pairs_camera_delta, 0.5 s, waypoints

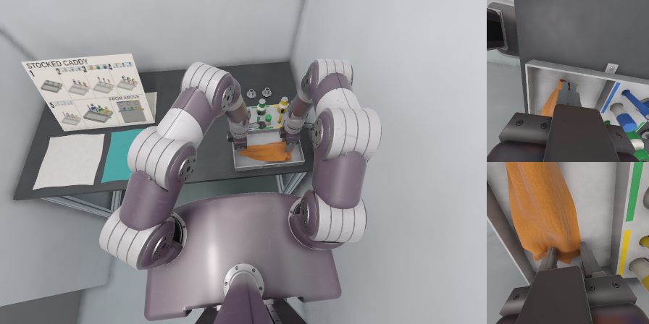R 195 -79 946, 0 47 88, -10 -88 46, 46. L -14 -62 898, 0 41 91, -10 -91 41, 3. Base. Head -6 66. Camera 854, 0 -41 -91

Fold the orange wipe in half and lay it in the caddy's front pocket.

R: position x=+0 y=-8 z=+6 rotation rx=-0.7 ry=+0.0 rz=+0.0 grip=+1 | L: position x=+0 y=+0 z=+0 rotation rx=+0.0 ry=+0.1 rz=+0.0 grip=+2 | base forward=+0 left=+0 turn_left=+0.0
